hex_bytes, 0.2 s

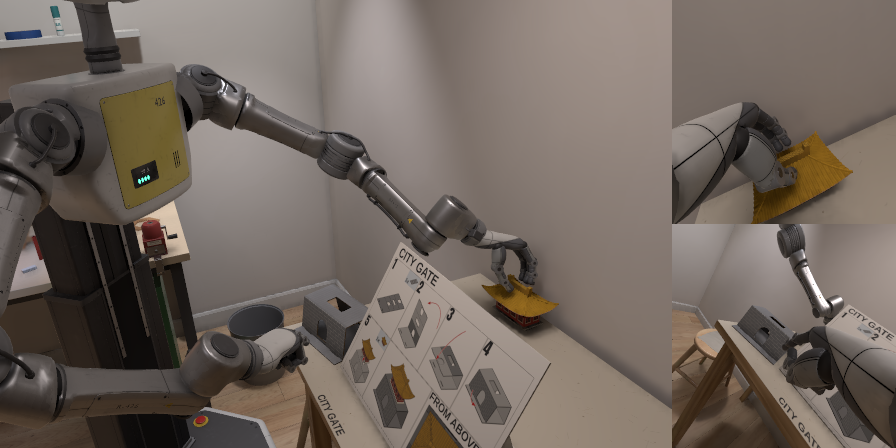R -131 656 809, 23 93 30, 57 -38 73, 0, tips 27 85 102, 31 118 132, 5 43 70, -11 40 63. L 381 626 1042, 26 93 -25, -93 17 -33, 34, tips 15 -26 134, 25 -76 135, 7 -76 135, -11 -76 131. Base. Camera 722, -3 40 92, 100 7 0

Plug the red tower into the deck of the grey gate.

800800800800800800FFF800800800800800800800800800800800800800800800800800800C1280C7B280080086680080085A800800800800800800800
